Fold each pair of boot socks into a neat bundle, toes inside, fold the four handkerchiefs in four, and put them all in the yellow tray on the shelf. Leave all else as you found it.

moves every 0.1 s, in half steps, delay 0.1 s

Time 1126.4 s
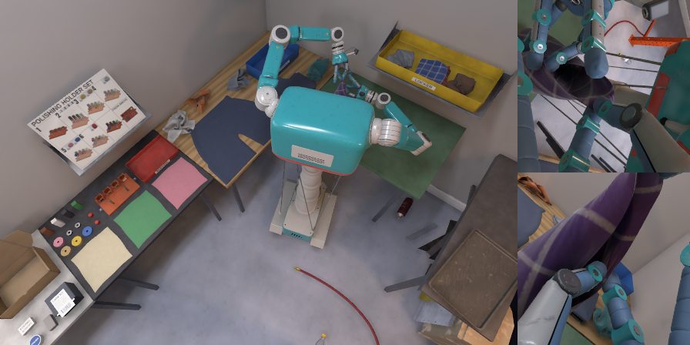C563 R602810534415499553553500585000t500494625i589500615m500506628r407500612e677815440 L593787529523574437572443460000t500498622i583500619m500492628r415500617e511736549

hold
hold
hold
hold
hold
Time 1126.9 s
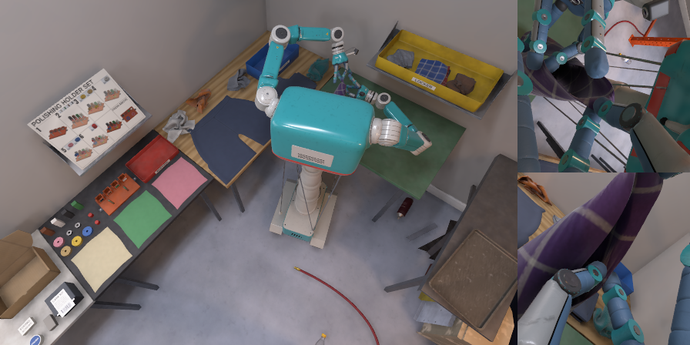C563 R601810534415499553553500585000t500494625i589500615m500506628r407500612e677815440 L593787529523574437572443460000t500498622i583500619m500492628r415500617e510736549

hold
hold
hold
hold
hold
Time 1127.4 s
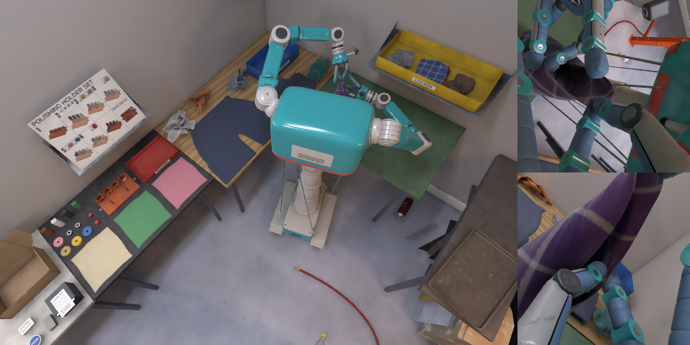C563 R601810534415499553553500585000t500494625i589500614m500506628r407500612e677815440 L593787529523574437572443460000t500498622i583500619m500492628r415500617e511736549

hold
hold
hold
hold
hold
hold
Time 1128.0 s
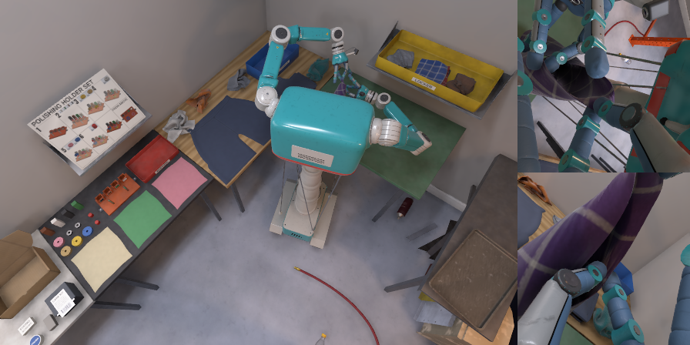C563 R601810534415499553553500585000t500494625i589500614m500506628r407500612e677815440 L593787529523574437572443460000t500498622i583500619m500492628r415500617e511736549

hold
hold
R496498502498500496500
R494496505499500498500
R488494508
R483492511504500503500
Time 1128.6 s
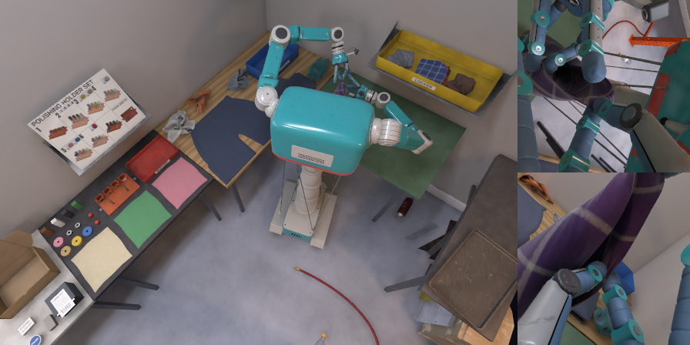C563 R601810535415500553553500585000t500494625i589500614m500506628r407500612e677814441 L593787529523574437572443460000t500498622i583500619m500492628r415500617e511736549

R485492510
R492494506
R496496502
hold
hold
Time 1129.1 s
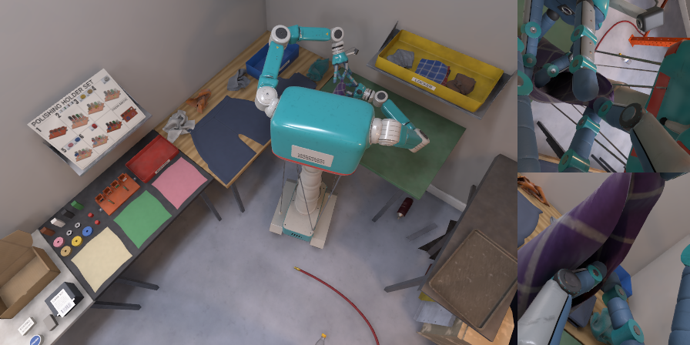C563 R598809537415498553553500585000t500494625i589500614m500506628r407500612e675815444 L593787529523574437572443460000t500498622i583500619m500492628r415500617e510736549

hold
Ri502500498
Rt500504497m500493497
Rt500499498m500500497r498500498
Rt500495498i504500497m500507498r497500497
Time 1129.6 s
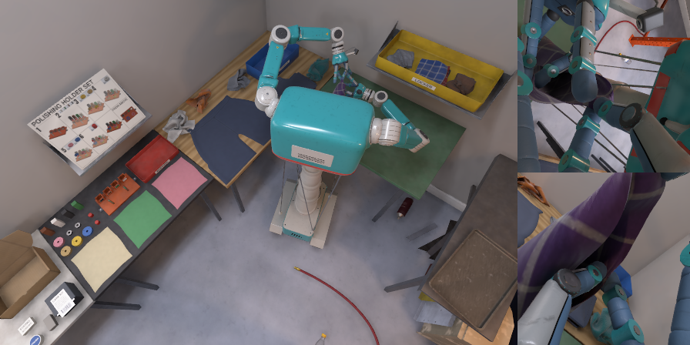C563 R598809537415498553553500585000t500494625i588500615m500506628r407500612e675815444 L593787529523574437572443460000t500498622i583500619m500492628r415500617e510736549

Rt500495499m500507496r497500497
Rt500495499m500507496
Rt500498500i503500497m500503498
Ri503500497
Ri503500497
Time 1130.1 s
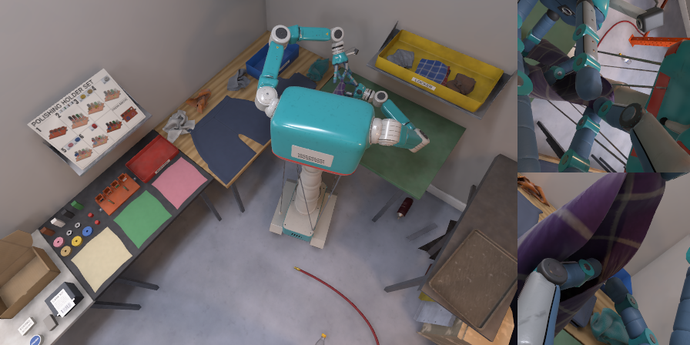C563 R598809537415498553553500585010t500488623i592500612m500511622r407500612e675815444 L593787529523574437572443460000t500498622i583500619m500492628r415500617e510736549

Ri505500495
hold
hold
R499500498
R500504500498500496500
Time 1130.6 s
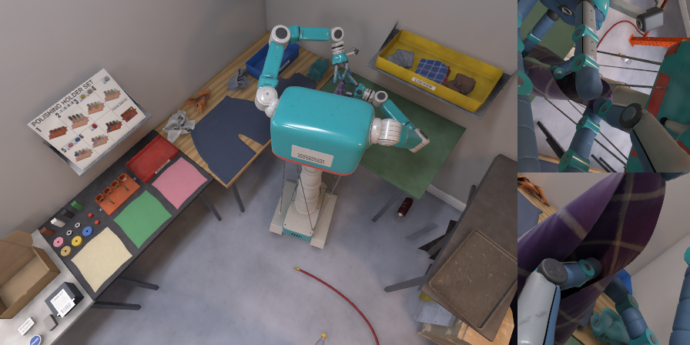C563 R598809537415498553553500585010t500488623i592500612m500512623r407500612e675815444 L593787529523574437572443460000t500498622i583500619m500492628r415500617e510736549

R500506500496500496500
R500508500495500494500
R499512498496500493500
R502512499496500491500
R502514499494500492500
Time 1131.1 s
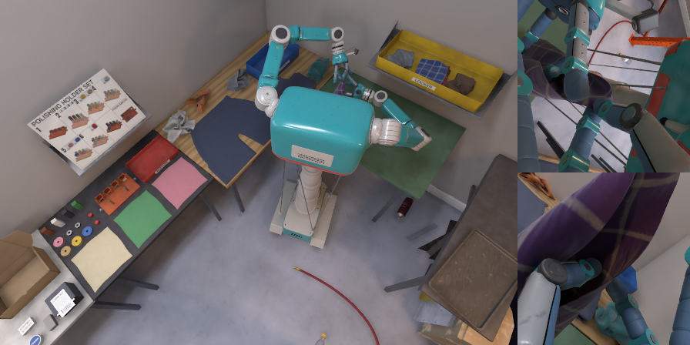C563 R598812538415504553553500585010t500488623i592500612m500512623r407500612e677813445 L593787529523574437572443460000t500498622i583500619m500492628r415500617e510736549

R502514499496498491500
R500516500496498491500
R500514500494498492500
R502512499494498492500
R502512499495500489500
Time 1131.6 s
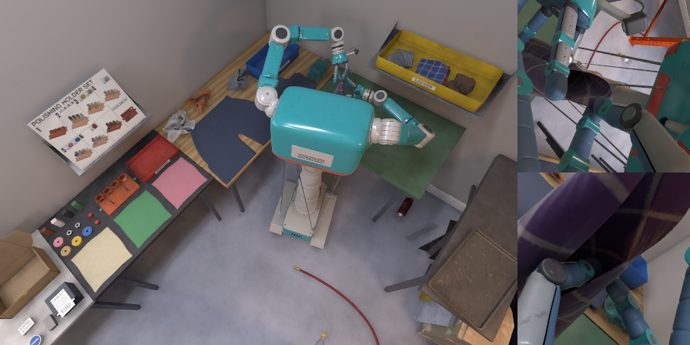C563 R599816538415513551552501586010t500488623i592500612m500512623r407500612e680809448 L593787529523574437572443460000t500498622i583500619m500492628r415500617e510736549

R501514497495500489500
R502514499496498491500
R502512499496498491500
R500510500496500491500
R499508498496500493500
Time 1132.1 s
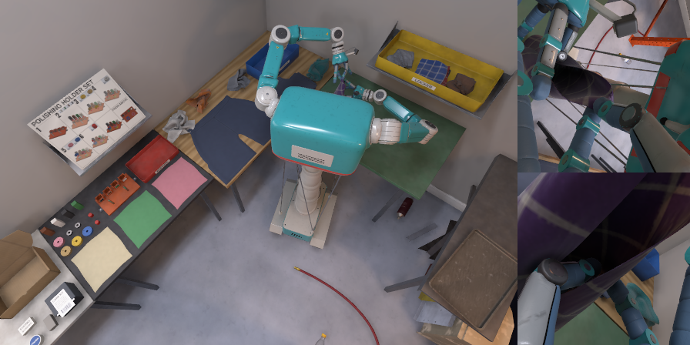C563 R599821538416523549551500586010t500488623i592500612m500512623r407500612e682804450 L593787529523574437572443460000t500498622i583500619m500492628r415500617e510736549

R501504497
R501502497499500498500e504490504
Re503492505
hold
hold
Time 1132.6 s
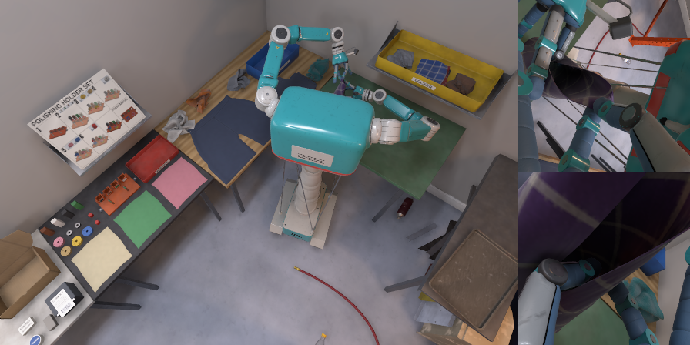C563 R600823538417527549551500586010t500488623i592500612m500512623r407500612e683801452 L593787529523574437572443460000t500498622i583500619m500492628r415500617e510736549

hold
hold
hold
hold
hold
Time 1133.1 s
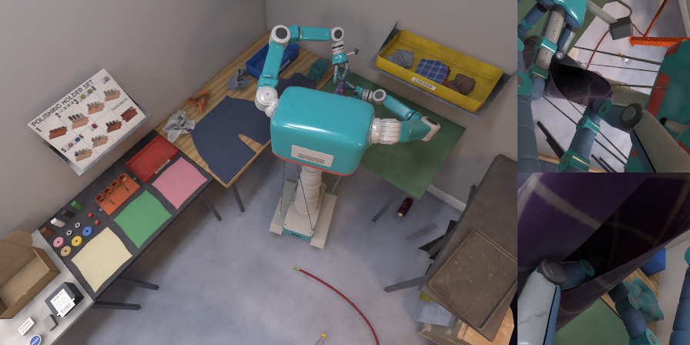C563 R600823538417527549551500586010t500488623i592500612m500512623r407500612e683801452 L593787529523574437572443460000t500498622i583500619m500492628r415500617e510736549

hold
hold
hold
hold
hold
hold
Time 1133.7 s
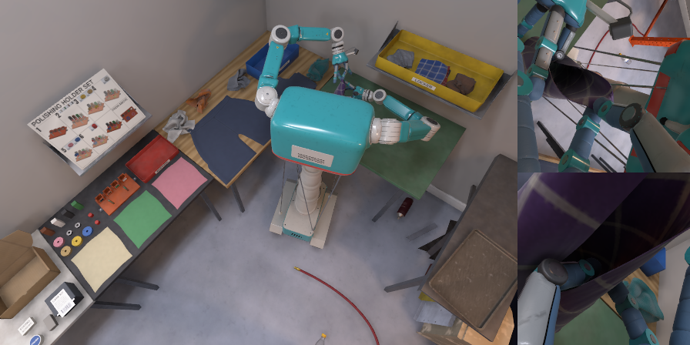C563 R600823538417527549551500586010t500488623i592500612m500512623r407500612e683801452 L593787529523574437572443460000t500498622i583500619m500492628r415500617e510736549

hold
hold
hold
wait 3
R499500498
R499504498499498498500
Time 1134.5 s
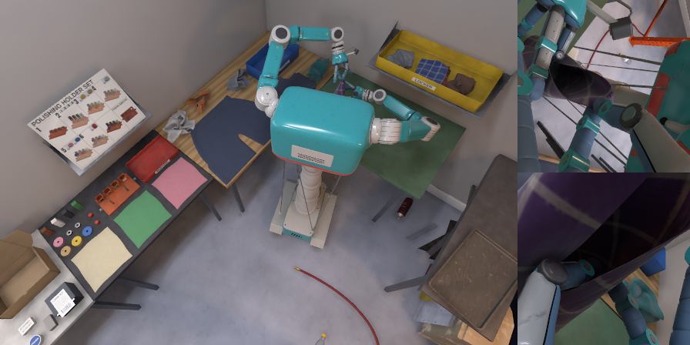C563 R600823538417527549551500586010t500488623i592500612m500512623r407500612e683801452 L593787529523574437572443460000t500498622i583500619m500492628r415500617e510736549

R500506500
R503508501
R503512501
R502512499499498498500
R502512499
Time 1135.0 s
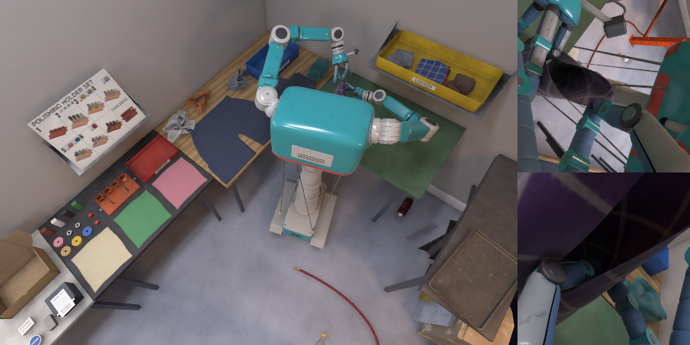C563 R600825539417528548550500587010t500488623i592500612m500512623r407500612e682803452 L593787529523574437572443460000t500498622i583500619m500492628r415500617e510736549

R503514501
R503514501
R501512502499498498500
R501512502
R503514501
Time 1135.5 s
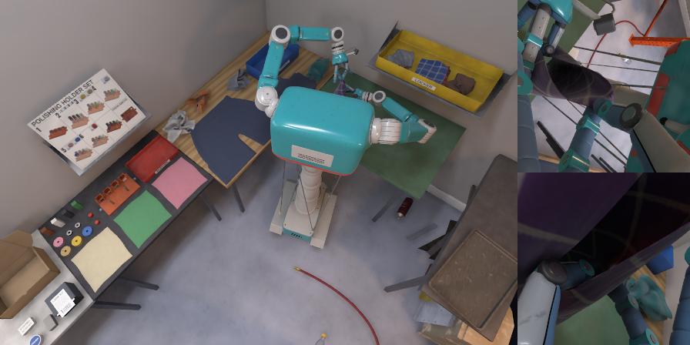C563 R601830539416529546549500587010t500488623i592500612m500512623r407500612e681806451 L593787529523574437572443460000t500498622i583500619m500492628r415500617e510736549

R503514501
R502512499499498498500
R502512499
R503514501
R503514501499498498500
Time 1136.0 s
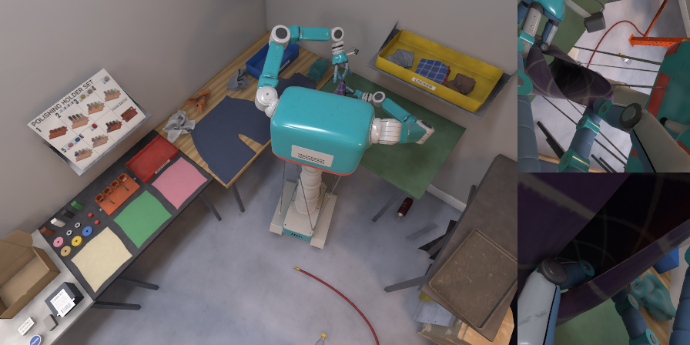C563 R601834540416530545548500588010t500488623i592500612m500512623r407500612e679808451 L593787529523574437572443460000t500498622i583500619m500492628r415500617e510736549

R500510500
R500506500
R500504500
R500502500
hold
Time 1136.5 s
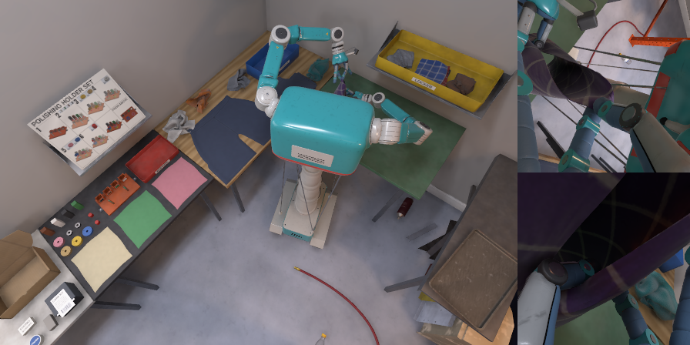C563 R602837540416531544547501588010t500488623i592500612m500512623r407500612e678809452 L593787529523574437572443460000t500498622i583500619m500492628r415500617e510736549

hold
hold
hold
hold
hold
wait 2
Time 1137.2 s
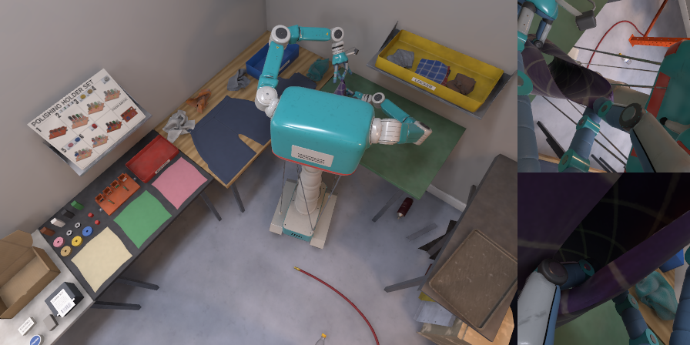C563 R602838540416531544547501588010t500488623i592500612m500512623r407500612e678810452 L593787529523574437572443460000t500498622i583500619m500492628r415500617e510736549

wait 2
R502498499
R503500501
R504504503502498499500
R506504504503498501500
R507504505501498502500
R507506505
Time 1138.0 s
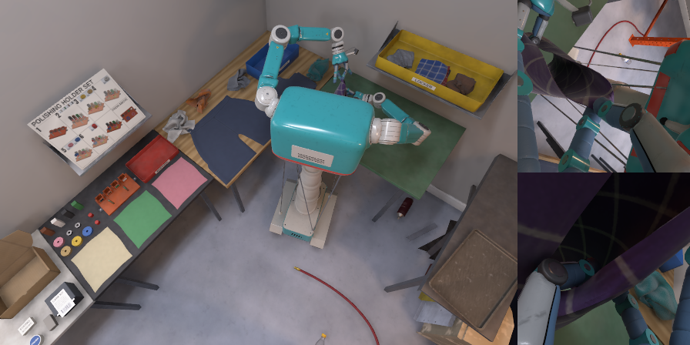C563 R603839541415530544546500589010t500488623i592500612m500512623r407500612e677811452 L593787529523574437572443460000t500498622i583500619m500492628r415500617e510736549

R507506505501498502500
R509508504
R507506505501498502500
R507506505
R508506507502498499500
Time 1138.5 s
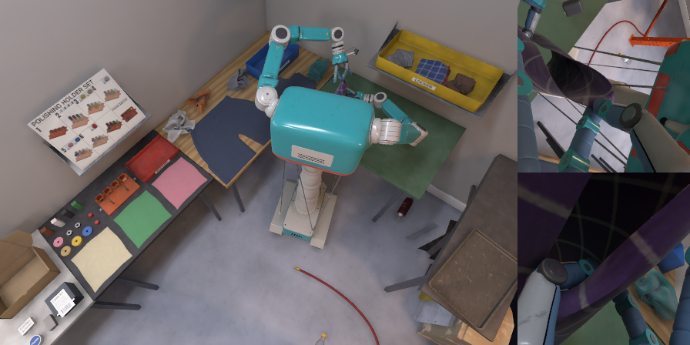C563 R605841543414529542544500590010t500488623i592500612m500512623r407500612e674813452 L593787529523574437572443460000t500498622i583500619m500492628r415500617e510736549

R507506505
R507504505501498502500
R506504504501498502500
R504504504
R504502503
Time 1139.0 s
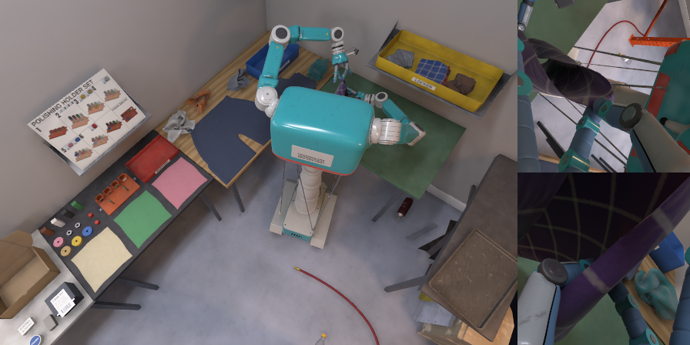C563 R607843544413528541543500590010t500488623i592500612m500512623r407500612e672814454 L593787529523574437572443460000t500498622i583500619m500492628r415500617e510736549

hold
hold
hold
hold
hold
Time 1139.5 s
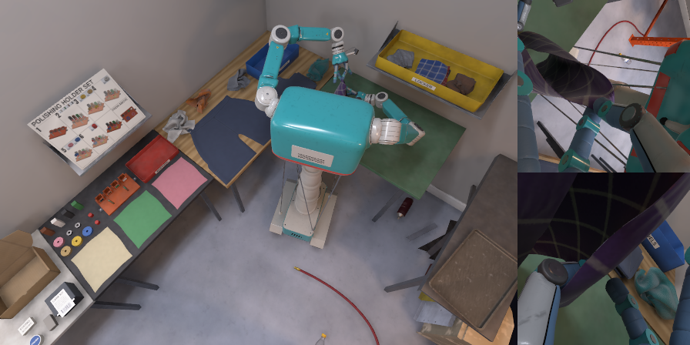C563 R608844545413528541543500590010t500488623i592500612m500512623r407500612e672814454 L593787529523574437572443460000t500498622i583500619m500492628r415500617e510736549

R499498498500498500500
hold
hold
hold
hold
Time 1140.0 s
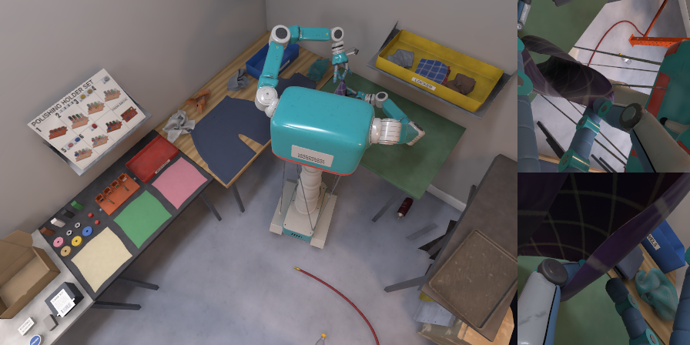C563 R608844545413528540542500591010t500488623i592500612m500512623r407500612e672814454 L593787529523574437572443460000t500498622i583500619m500492628r415500617e510736549

hold
hold
hold
hold
hold
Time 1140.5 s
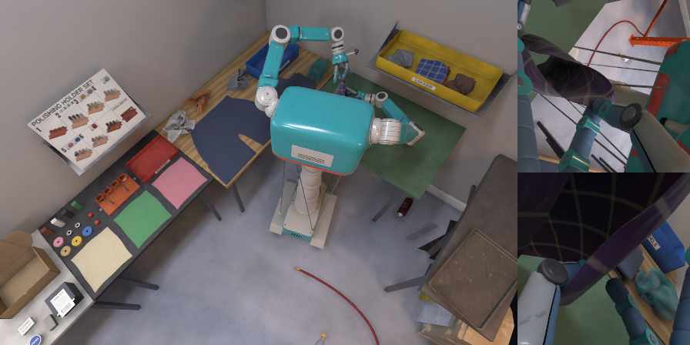C563 R608844545413528540542500591010t500488623i592500612m500512623r407500612e672814454 L593787529523574437572443460000t500498622i583500619m500492628r415500617e510736549

hold
hold
hold
hold
hold
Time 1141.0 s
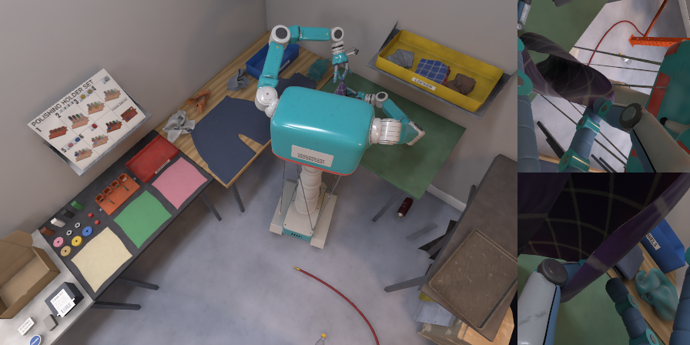C563 R608844545413528540542500591010t500488623i592500612m500512623r407500612e672814454 L593787529523574437572443460000t500498622i583500619m500492628r415500617e510736549

hold
hold
hold
hold
hold
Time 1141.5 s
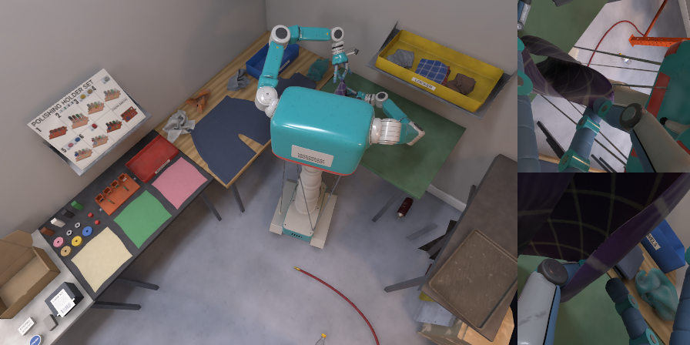C563 R608844545413528540542500591010t500488623i592500612m500512623r407500612e672814454 L593787529523574437572443460000t500498622i583500619m500492628r415500617e510736549

hold
hold
hold
hold
hold
hold
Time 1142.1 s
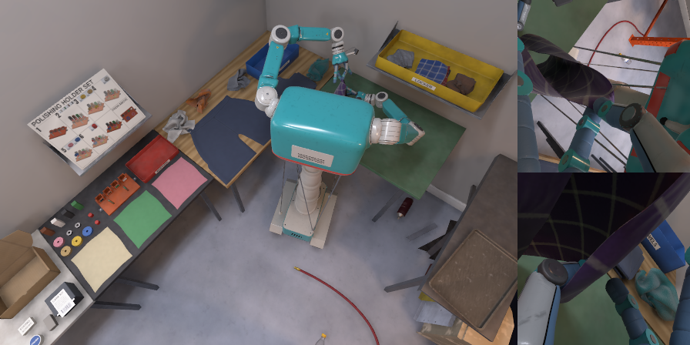C563 R608844545413528540542500591010t500488623i592500612m500512623r407500612e672814454 L593787529523574437572443460000t500498622i583500619m500492628r415500617e510736549

hold
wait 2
R501498497
R503498496
R506498495
R508500494500498500500
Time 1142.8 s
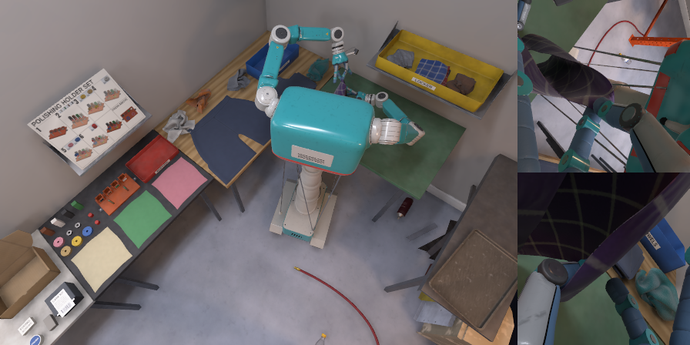C563 R608844545413528540542500591010t500488623i592500612m500512623r407500612e672814454 L593787529523574437572443460000t500498622i583500619m500492628r415500617e510736549

R510500493500496500500
R512502492501496502500
R513502491500496500500
R512502489500494500500
R512502489
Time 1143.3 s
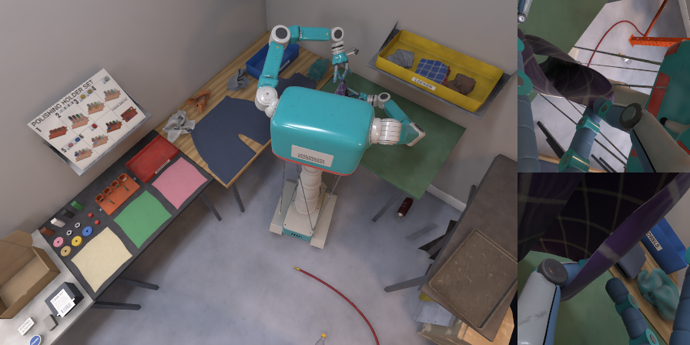C563 R611845543412528538539500592010t500488623i592500612m500512623r407500612e672815453 L593787529523574437572443460000t500498622i583500619m500492628r415500617e510736549

R512504492500496500500
R510502493500496500500
R508500494
R505500493500498500500
hold
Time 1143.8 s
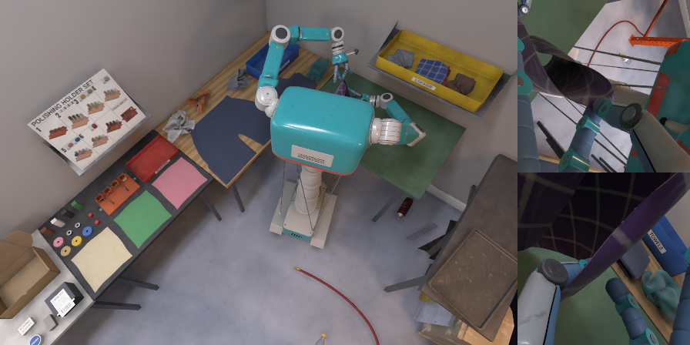C563 R614846541410527535536500593010t500488623i592500612m500512623r407500612e673814453 L593787529523574437572443460000t500498622i583500619m500492628r415500617e510736549

R501498497
hold
hold
hold
hold
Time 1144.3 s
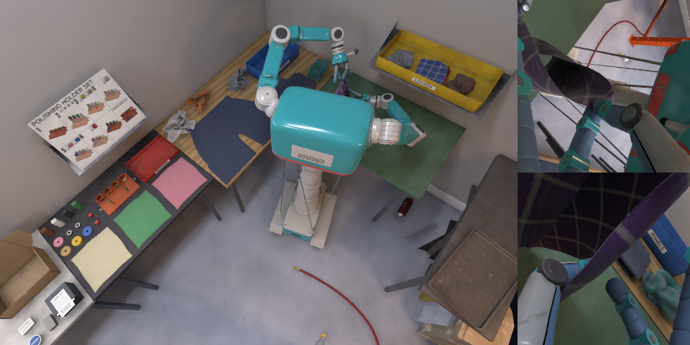C563 R615846541410527534536500593010t500488623i592500612m500512623r407500612e673814453 L593787529523574437572443460000t500498622i583500619m500492628r415500617e510736549

hold
hold
hold
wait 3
R501496497
R504496494499498498500
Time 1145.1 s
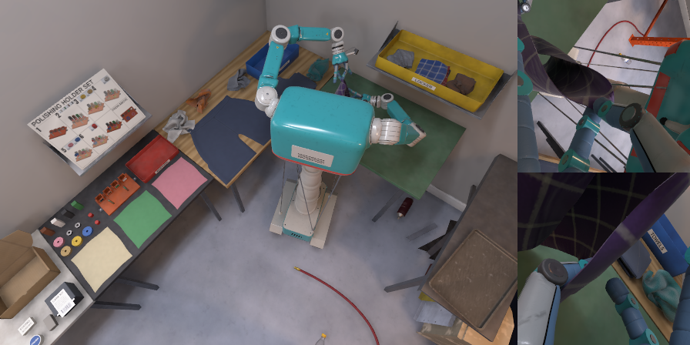C563 R615846541410527534536500593010t500488623i592500612m500512623r407500612e673814453 L593787529523574437572443460000t500498622i583500619m500492628r415500617e510736549

R505496493
R505496493499498498500
R506496490
R508496489500498496500
R510496488e515486495
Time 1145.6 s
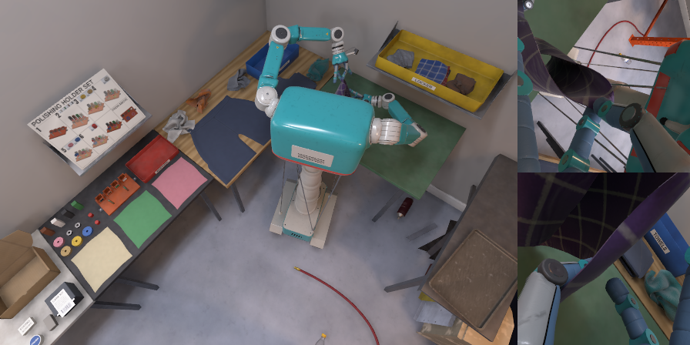C563 R616846539410529533534500594010t500488623i592500612m500512623r407500612e674814452 L593787529523574437572443460000t500498622i583500619m500492628r415500617e510736549

R510494488498498496500e513486495
R508494489498498496500
R508496489
R508496489498498496500
R508494489
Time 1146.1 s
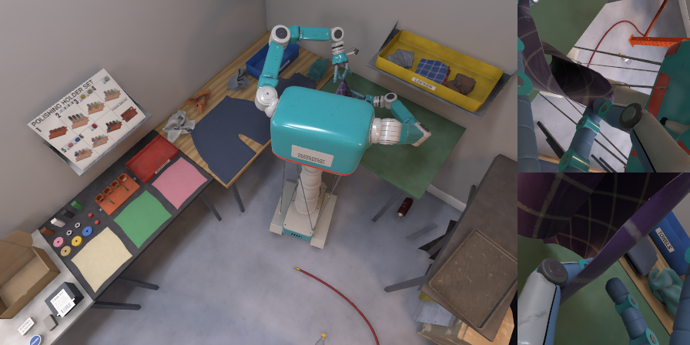C563 R619846537411532531533500594010t500488623i592500612m500512623r407500612e677811450 L593787529523574437572443460000t500498622i583500619m500492628r415500617e510736549

R508494489500498496500
R510496488
R510496488498498496500
R508496489498498496500
R508496489498498496500
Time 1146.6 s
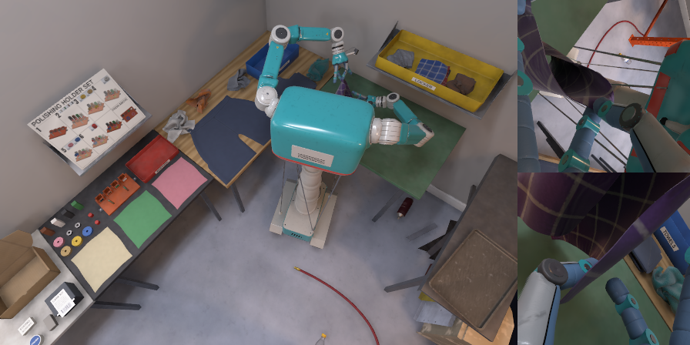C563 R621845534411535529531500595010t500488623i592500612m500512623r407500612e679809448 L593787529523574437572443460000t500498622i583500619m500492628r415500617e510736549

R508496489498498496500
R508496489
R508494489500500496500
R508496489
R506496490499498498500
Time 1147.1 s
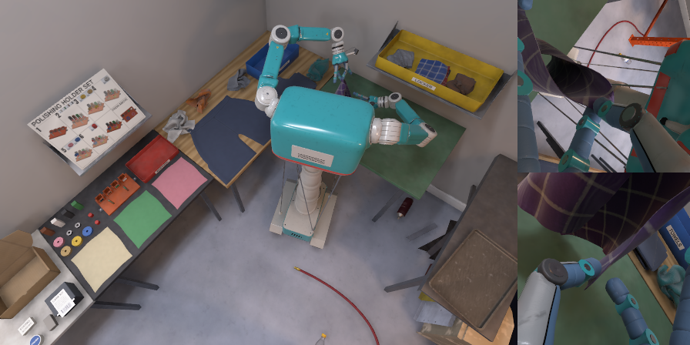C563 R624845532412539528530500595010t500488623i592500612m500512623r407500612e681807447 L593787529523574437572443460000t500498622i583500619m500492628r415500617e510736549

R507496492499498498500
hold
R502496495
hold
R499498498
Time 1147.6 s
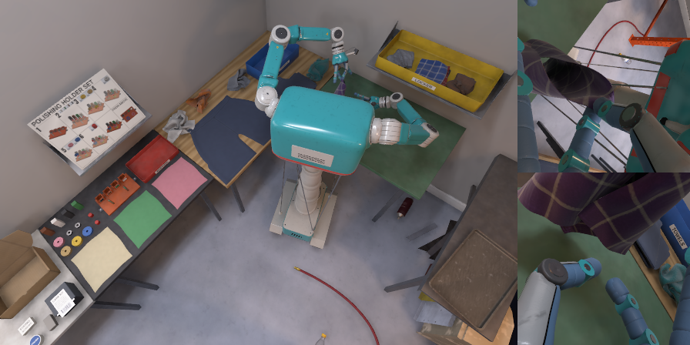C563 R625845530413540527529500596010t500488623i592500612m500512623r407500612e682806446 L593787529523574437572443460000t500498622i583500619m500492628r415500617e510736549

hold
hold
hold
hold
hold
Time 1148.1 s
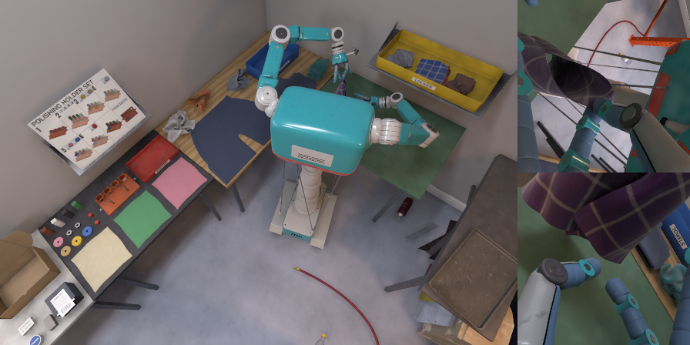C563 R625845530413540527530500596010t500488623i592500612m500512623r407500612e682806446 L593787529523574437572443460000t500498622i583500619m500492628r415500617e510736549

hold
hold
hold
hold
hold
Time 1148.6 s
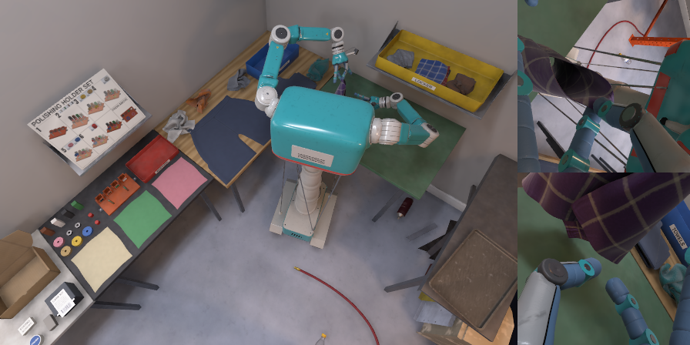C563 R625845530413540527530500596010t500488623i592500612m500512623r407500612e682806446 L593787529523574437572443460000t500498622i583500619m500492628r415500617e510736549

hold
hold
hold
hold
hold
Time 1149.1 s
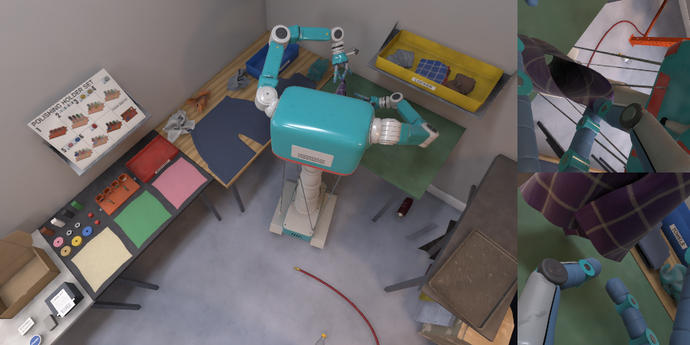C563 R625845530413540527530500596010t500488623i592500612m500512623r407500612e682806446 L593787529523574437572443460000t500498622i583500619m500492628r415500617e510736549

hold
hold
hold
hold
hold
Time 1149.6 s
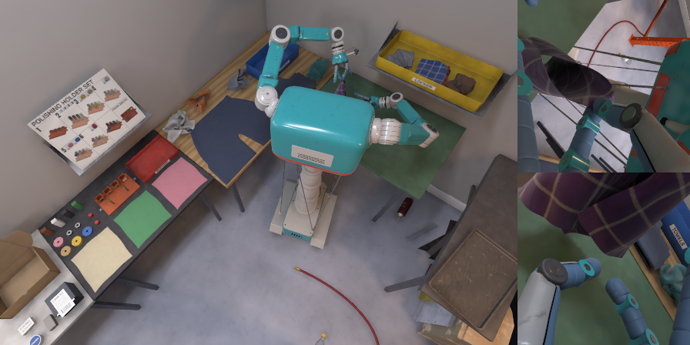C563 R625845530413540527530500596010t500488623i592500612m500512623r407500612e682806446 L593787529523574437572443460000t500498622i583500619m500492628r415500617e510736549

hold
hold
hold
hold
hold
